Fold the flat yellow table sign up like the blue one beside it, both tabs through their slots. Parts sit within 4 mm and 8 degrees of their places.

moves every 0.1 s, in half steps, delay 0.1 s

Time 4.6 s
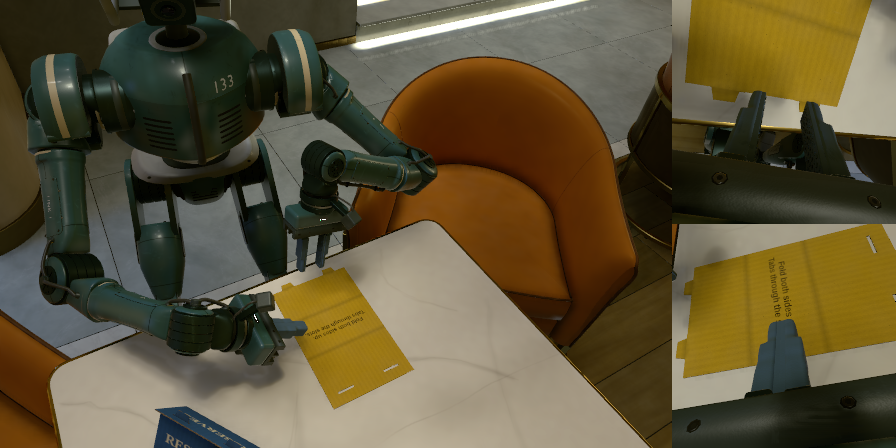C546 R501692373572557540548500412000e400680388 L503691406492595469414478453031e557677465

hold
R499510504 L495510505510502498500e502492488
R501522508 L490522513519504495500e504484476
R501532508 L488532514527506494500e501480468
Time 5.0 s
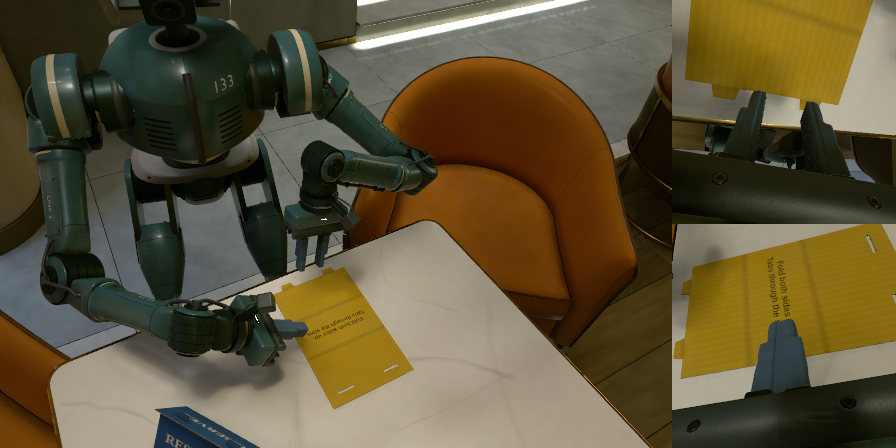C546 R501693373572557539548500412000e400681388 L502692407492596472414479453031e557677464

R501536506498502500500 L492538515531506493500e499482467
R499538504 L496536514531506493500e497482469
R500536502 L498534512527506494500e498484473
R500528500 L499526506519504497500e502486484
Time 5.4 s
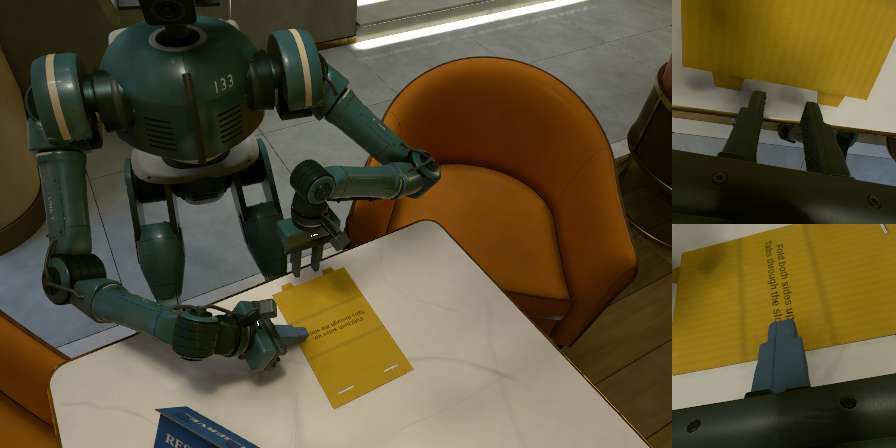C546 R501700374572558538547500412000e399684390 L500699410496600493411494454031e557673457

R500522502 L500520502510502500500e503490492
Le502494498
hold
L500506500500500500500
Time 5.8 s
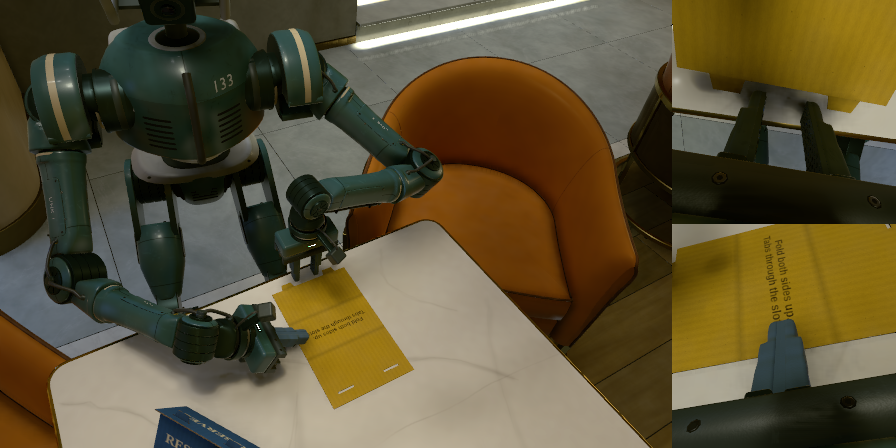C546 R502701374573556538547499412000e399685391 L500702411498600502411499455031e557670455

hold
L502506498
R498524500 L506504491
L510502485e508486499
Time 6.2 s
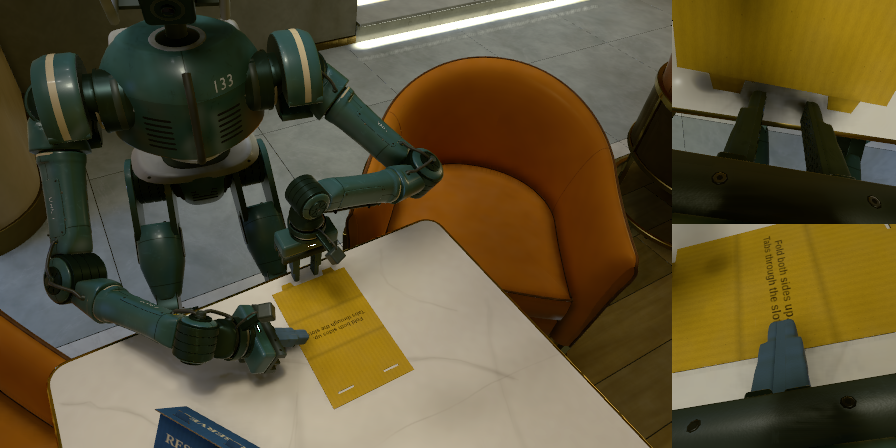C546 R502701374574556538547498412000e399685391 L500702411499600502411500455030e557670455

L510502485e510480498
Le509480497
L503500494503500492500e501478482
L503496494506498487500e495472467
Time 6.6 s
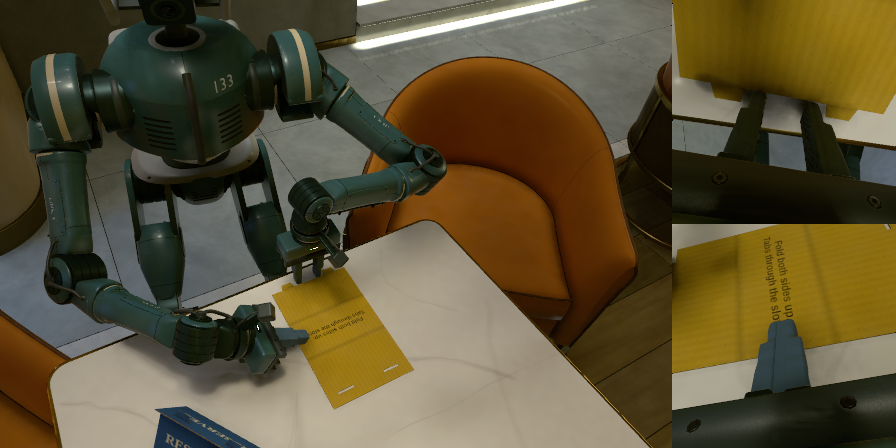C546 R502701374574555538547498412000e399685391 L501702409498600503411500455031e559667454

L501494494506492489500e497470469
L501492494501488494500e503470480
L501486492498490500500e507470491
L504476490495494503500e510474500
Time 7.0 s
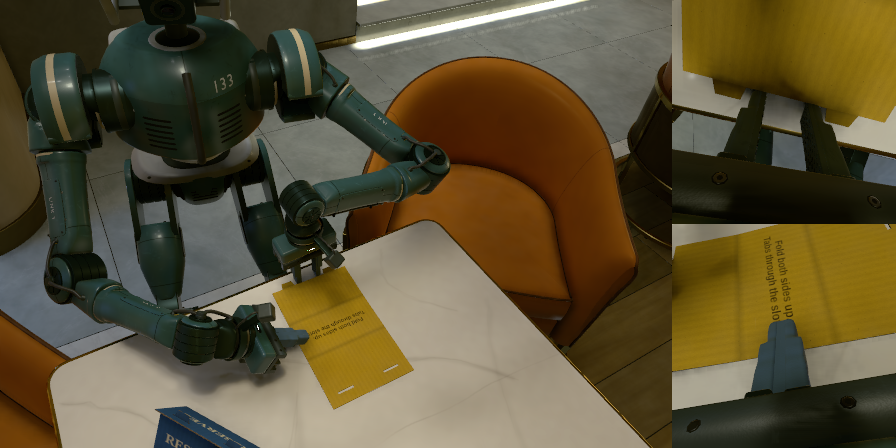C546 R502701374574556538547498412000e399685391 L501701409505600507413508451030e558661449

L506466485495498507500e514464502
L512458478493500509500e517452505
L517452466493502507500e518448503
L524450453495504505500
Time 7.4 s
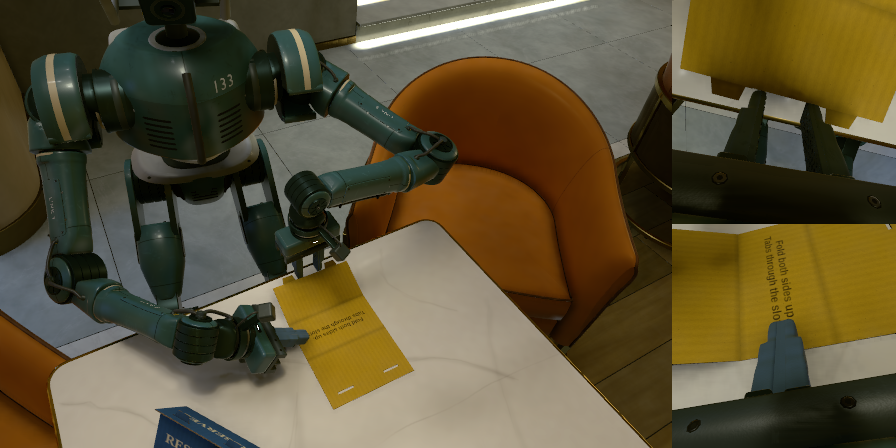C546 R502701374574556538547498412000e399685391 L502695407501600505413503450030e561654449

L532460440495504503500
L537472431498504502500e497470483
L539484429504502503500e492468476
L537494429511502506540e485478469
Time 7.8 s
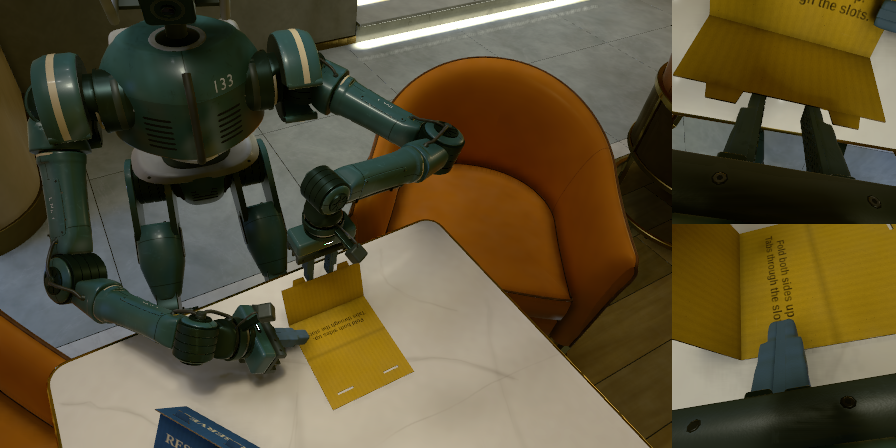C546 R502701374574556538547498412000e399685391 L508686397498600503412499453031e562647447

L532504438519500509540e477494464
L526510449526500514540e472488457
L523510455530500515535e469482455
L523510455530500515500e461480449
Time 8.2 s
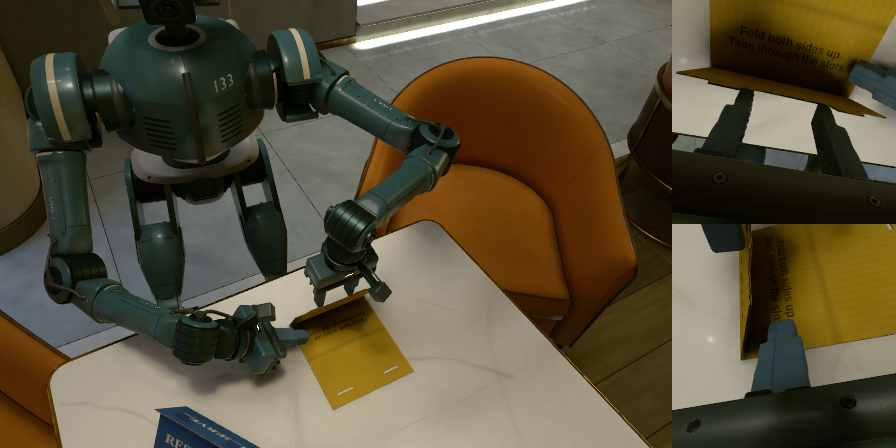C546 R502701374574556538547498412000e399685391 L515686384491598516412500453054e558643439

L518514464528500515500e461482453
L515518472522498512500e465488464
R498522502501500506500 L511518481513498506500e475494476
L508518489e489494490
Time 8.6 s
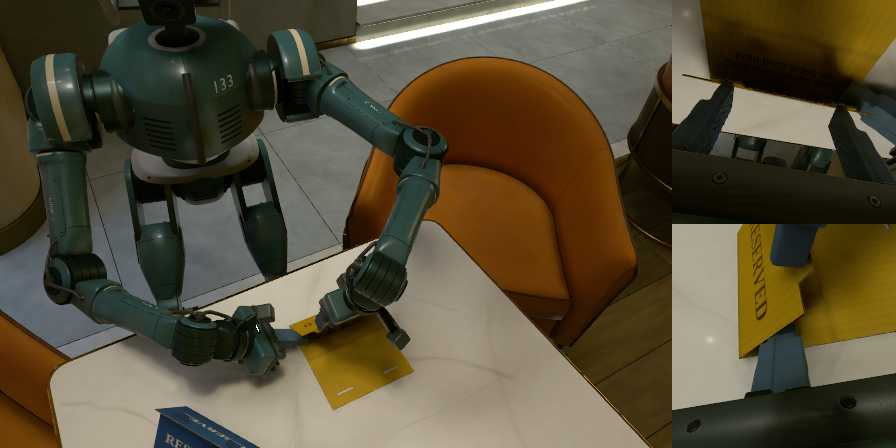C546 R502701374574556538547498412000e398685391 L518688377481591536412500453080e550639430

L505512495500500500500
hold
hold
hold
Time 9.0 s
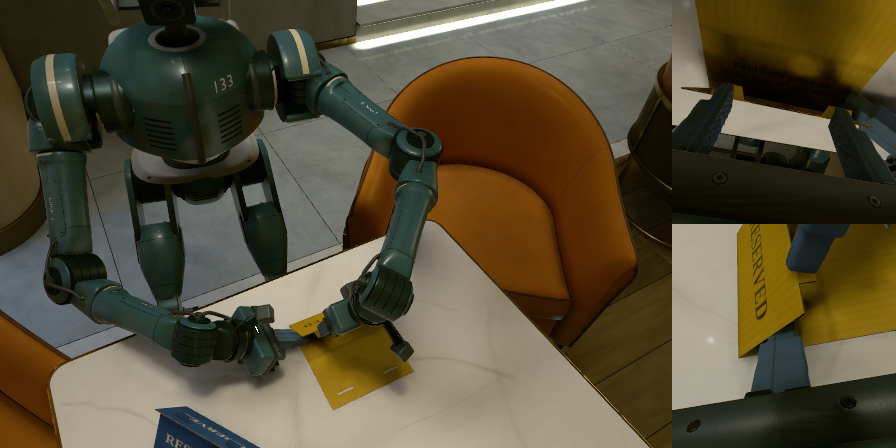C546 R502701374574555538547499412000e398685391 L519690376480590538412500453080e548639428

hold
L505500495498506502530
L510496487493518503500
L514490478489540504500
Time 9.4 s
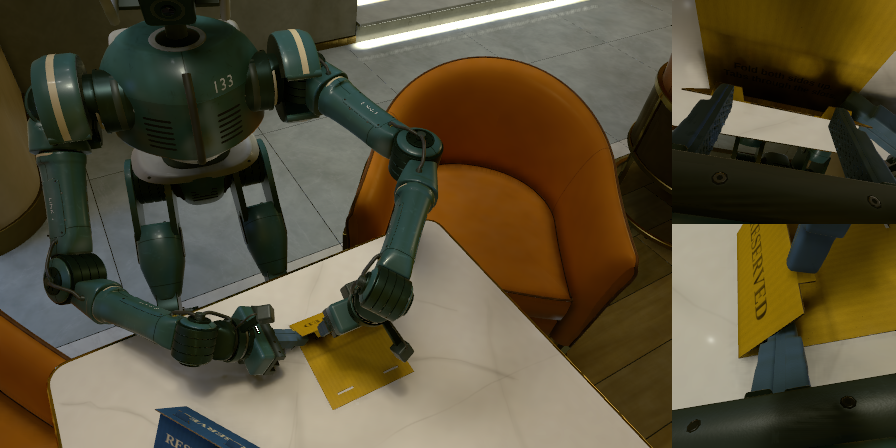C546 R502701374574555538547499412000e398685391 L519690375480590538411499455082e548639428

L517488470483562507500e484472485
L520496465480574509500e482472485
L522504461478580511500
L520518461478582511500
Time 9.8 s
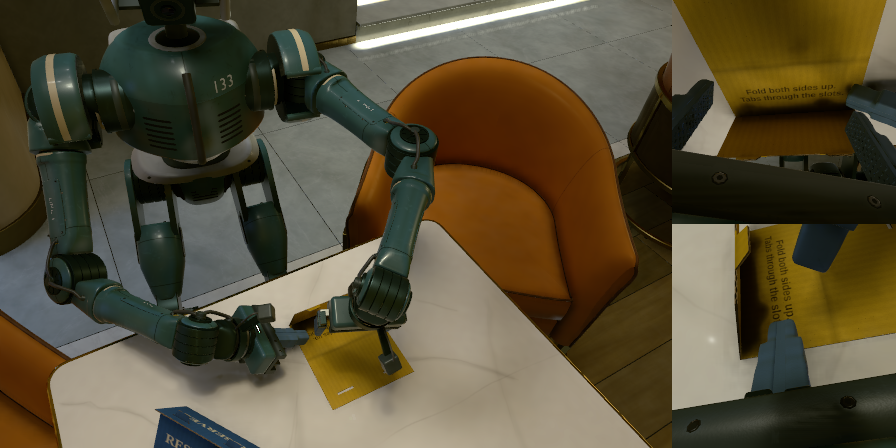C546 R502701374574555539547499412000e399685391 L523687370490594533401492493110e545634425

L518526464476582510500
L515536472478582511500
L512540478478580511500
L507540483480576511500
